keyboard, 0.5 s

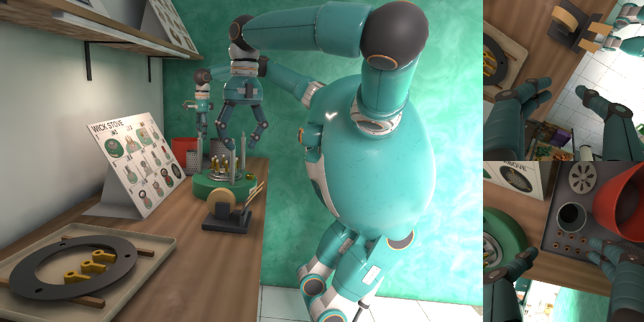R -157 211 1300, 2 100 0, -26 0 97, 75, tips 0 -47 145, 12 45 147, -12 46 147. L 3 129 694, -1 100 0, 94 1 33, 35, tips 0 27 145, 12 -25 146, -12 -25 147. Base. Camera 386, 1 24 97, 100 -4 0

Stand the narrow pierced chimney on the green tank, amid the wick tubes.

R> a37 f39 w6 e4
